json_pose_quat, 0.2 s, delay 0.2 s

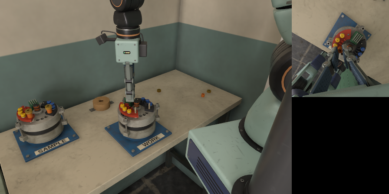R 362 228 177, 1 1 -100, 95 -32 1, 14. Base. Camera -203 349 513, 82 -25 -52, -29 -96 0
{"arm": {"position": [0.362, 0.228, 0.177], "rotation": [0.000, 0.814, 0.581, 0.006], "gripper": 0.014}, "base": [0.000, 0.000, 0.000]}

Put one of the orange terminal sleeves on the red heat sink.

{"arm": {"position": [0.342, 0.217, 0.169], "rotation": [0.001, 0.856, 0.516, -0.001], "gripper": 0.000}}
